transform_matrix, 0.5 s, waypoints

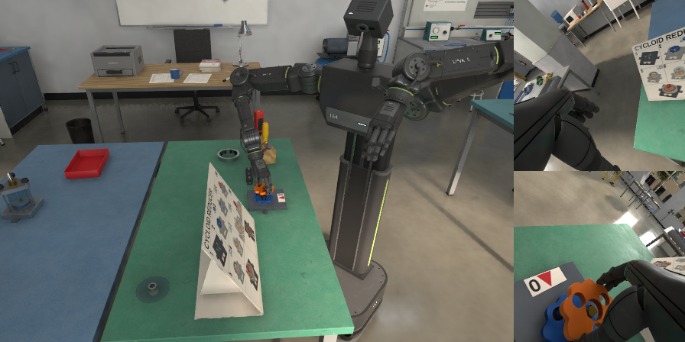R 346 -219 75, 0 0 -100, 41 91 0, 71, tips 13 0 105, 20 83 106, 5 84 105, -9 36 47, -18 35 43. L 472 247 457, 0 0 -100, -100 0 0, 81, tips 13 10 103, 18 -89 104, 3 -90 105, -11 -90 102, -24 -88 86. Base. Camera 1252 539 854, -64 -57 -51, -66 75 0
right matrix: -0.911 0.412 0.000 0.346 0.412 0.911 -0.001 -0.219 0.000 -0.001 -1.000 0.075; gripper: 0.071; thumb: 0.013 0.000 0.105; index: 0.020 0.083 0.106; middle: 0.005 0.084 0.105; ring: -0.009 0.036 0.047; little: -0.018 0.035 0.043
left matrix: 0.001 -1.000 -0.002 0.472 -1.000 -0.001 0.000 0.247 0.000 0.002 -1.000 0.457; gripper: 0.081; thumb: 0.013 0.010 0.103; index: 0.018 -0.089 0.104; middle: 0.003 -0.090 0.105; ring: -0.011 -0.090 0.102; little: -0.024 -0.088 0.086
base: 0.000 0.000 0.000

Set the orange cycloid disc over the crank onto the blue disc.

right matrix: -0.908 0.420 -0.001 0.346 0.420 0.908 -0.001 -0.219 0.000 -0.001 -1.000 0.039; gripper: 0.056; thumb: 0.014 0.009 0.106; index: 0.019 0.078 0.106; middle: 0.005 0.080 0.106; ring: -0.009 0.037 0.047; little: -0.018 0.034 0.043
left matrix: 0.001 -1.000 -0.001 0.472 -1.000 -0.001 -0.001 0.247 0.001 0.001 -1.000 0.457
